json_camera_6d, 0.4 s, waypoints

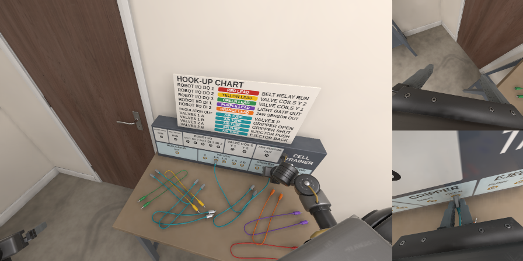R 384 225 825, 15 25 96, 97 16 -19, 14. L -563 339 504, -34 18 92, 87 -32 38, 110. Base. Head -22 40. Camera 1626, 0 -77 -64
{"right": {"position": [0.384, 0.225, 0.825], "rotation": [0.198, -0.955, 0.223, 0.969, 0.156, -0.192], "gripper": 0.014}, "left": {"position": [-0.563, 0.339, 0.504], "rotation": [-0.366, -0.930, 0.042, 0.867, -0.324, 0.380], "gripper": 0.110}, "base": [0.000, 0.000, 0.000], "head": [-0.376, 0.698]}

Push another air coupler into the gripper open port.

{"right": {"position": [0.383, 0.224, 0.825], "rotation": [0.197, -0.955, 0.221, 0.969, 0.156, -0.191], "gripper": 0.030}, "left": {"position": [-0.564, 0.339, 0.504], "rotation": [-0.366, -0.930, 0.042, 0.867, -0.324, 0.380], "gripper": 0.110}, "base": [0.000, 0.000, 0.000], "head": [-0.376, 0.698]}
